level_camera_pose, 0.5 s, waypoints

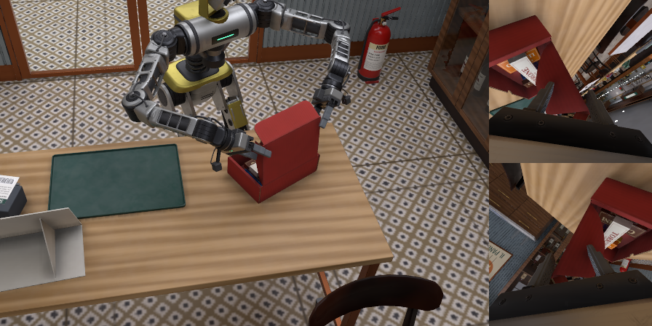R 111 1174 1187, 82 56 14, -55 67 50, 62. L 304 1175 1340, -34 56 -76, 36 -67 -65, 62. Base. Camera 1377, 4 71 70, 100 -5 0
R528794547582556514445567550062 L576794585466556424536433435062 B500500500

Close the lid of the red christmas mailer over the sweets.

R518802559579556526438567542047 L566802597456556430525433430047
